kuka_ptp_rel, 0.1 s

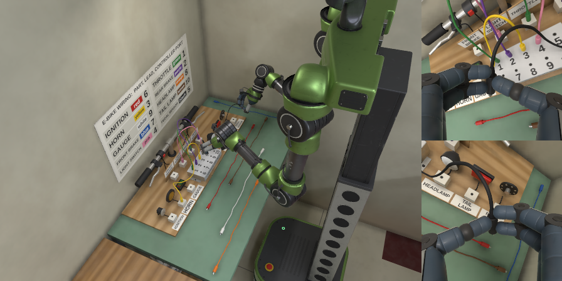R joints 26 -4 112 36 -108 28, 501 -311 184, 62 2 -78, 47 -81 35, 3, tips 0 -9 127, 12 10 131, -12 12 132. L joints -24 -3 109 16 -79 71, 533 41 183, 68 11 -72, -37 -80 -47, 2, tips 0 9 127, 12 -9 131, -12 -11 132. Torso joints 765. Base. Camera -37 996 1390, 34 -61 -72, -90 -43 -7

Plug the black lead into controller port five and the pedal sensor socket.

R: PTP_REL {A1 1.86, A2 -0.18, A3 -0.08, A4 2.74, A5 1.13, A6 0.74}
R: GRIP(0.0)
L: PTP_REL {A1 -2.87, A2 1.02, A3 -1.14, A4 -2.70, A5 3.59, A6 5.49}
L: GRIP(0.0)
